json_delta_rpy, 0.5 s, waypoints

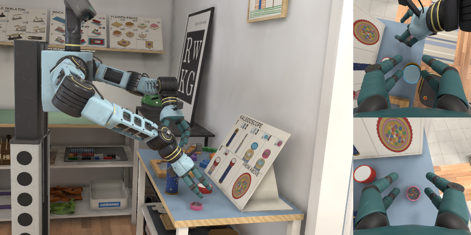R 528 -393 74, 67 1 -74, 2 -100 0, 54, tips 19 -35 131, 19 35 131, -19 35 131, -19 -35 131. L 451 -268 193, 15 -47 -87, -95 -30 0, 37, tips 19 27 131, 19 -27 131, -19 -27 131, -19 27 131. Camera 280 -1559 501, 13 98 -17, 99 -12 5

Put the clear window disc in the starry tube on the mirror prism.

{"right": {"position": {"x": 0.4, "y": 1.0, "z": 0.3}, "thumb": {"thumb_x": 0.0, "thumb_y": -0.2, "thumb_z": 0.0}, "index": {"index_x": 0.0, "index_y": -0.2, "index_z": 0.7}, "middle": {"middle_x": 0.0, "middle_y": 0.6, "middle_z": 0.7}, "ring": {"ring_x": 0.0, "ring_y": 0.4, "ring_z": 0.8}}, "left": {"position": {"x": 1.1, "y": 0.0, "z": -4.7}, "rotation": {"roll": -0.3, "pitch": -0.3, "yaw": 0.1}, "grip": 0.34, "thumb": {"thumb_x": 0.0, "thumb_y": 0.1, "thumb_z": 0.8}, "index": {"index_x": 0.0, "index_y": -0.3, "index_z": 0.1}, "middle": {"middle_x": 0.0, "middle_y": 2.7, "middle_z": -0.2}, "ring": {"ring_x": 0.0, "ring_y": -2.4, "ring_z": -1.0}}}
